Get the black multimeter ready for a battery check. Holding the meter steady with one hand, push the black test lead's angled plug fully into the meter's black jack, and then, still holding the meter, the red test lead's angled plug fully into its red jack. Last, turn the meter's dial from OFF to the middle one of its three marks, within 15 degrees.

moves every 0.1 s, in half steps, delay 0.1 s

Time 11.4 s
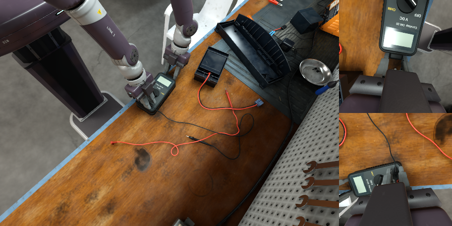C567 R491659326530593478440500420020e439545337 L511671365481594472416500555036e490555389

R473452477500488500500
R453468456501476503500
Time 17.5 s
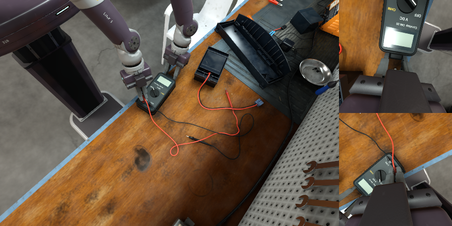C567 R485658331516594470412500452008e438545343 L511671365481594471416500555036e490555390

R498506493
R498504495
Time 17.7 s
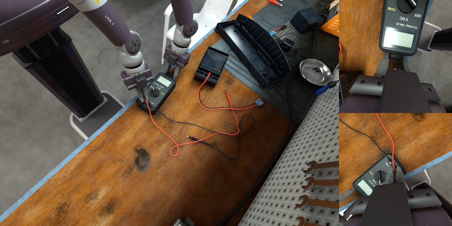C567 R485659330516594470412500452008e438546343 L511671365481594471416500555036e490555390

R499504497
R498504499
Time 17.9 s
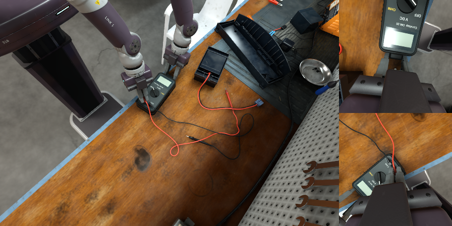C567 R485659330516594470412500452008e438546342 L511671365481594471416500555036e491555390

R498508499
R497510501
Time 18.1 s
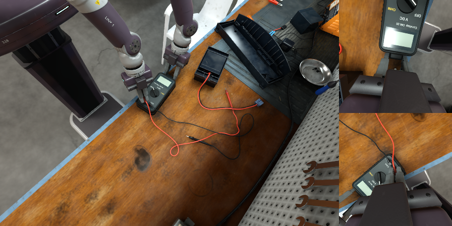C567 R485659330516594470412500452008e438546343 L511671365481594471416500555036e491555390

R497512501
hold
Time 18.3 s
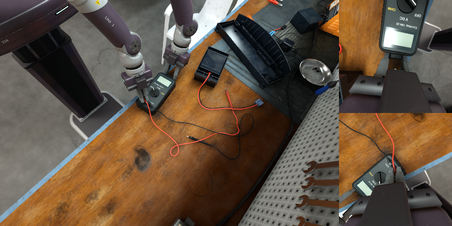C567 R485659330516594470412500452008e438547343 L511671365481594471416500555036e491555390

hold
R496502499
R496494499
